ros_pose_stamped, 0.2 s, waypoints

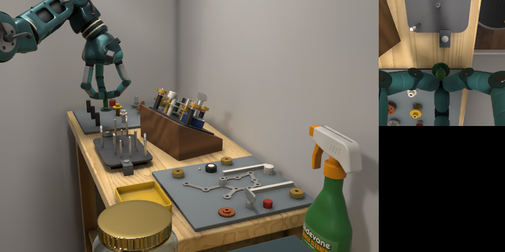R 360 270 103, 0 1 -100, -92 39 1, 6, tips 0 -13 136, 9 5 136, -9 5 136. Base. Camera 290 -766 379, 25 91 -32, 96 -27 1
pose: {position: {x: 0.3598, y: 0.2698, z: 0.1027}, orientation: {x: -0.552, y: 0.834, z: 0.005, w: 0.002}}
gripper: {position: 0.0063}
thumb: {thumb_x: 0.0000, thumb_y: -0.0126, thumb_z: 0.1360}
index: {index_x: 0.0093, index_y: 0.0054, index_z: 0.1362}
middle: {middle_x: -0.0095, middle_y: 0.0055, middle_z: 0.1363}
base: {forward: 0.0000, left: 0.0000, turn_left: 0.000}

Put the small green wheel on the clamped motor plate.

pose: {position: {x: 0.3573, y: 0.2110, z: 0.1078}, orientation: {x: -0.485, y: 0.874, z: 0.000, w: 0.001}}
gripper: {position: 0.0000}
thumb: {thumb_x: 0.0000, thumb_y: -0.0067, thumb_z: 0.1320}
index: {index_x: 0.0023, index_y: 0.0014, index_z: 0.1311}
middle: {middle_x: -0.0021, middle_y: 0.0005, middle_z: 0.1307}
